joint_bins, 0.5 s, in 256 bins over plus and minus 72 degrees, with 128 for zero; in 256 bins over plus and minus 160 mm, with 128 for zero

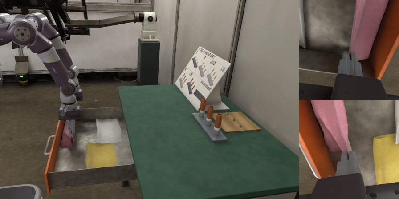R joints -11 52 21 84 0 24 -79, 475 -109 793, -2 0 -100, 100 -1 -2, 2. L joints -13 51 23 83 0 24 -77, 477 95 793, 0 0 -100, -100 0 0, 2. Torso joints 717. Base. Camera 608 -1143 1414, 20 89 -41, 98 -21 4

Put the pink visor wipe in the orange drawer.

129 145 122 109 128 135 127 6 130 145 122 110 128 135 126 4 128 128 128 128
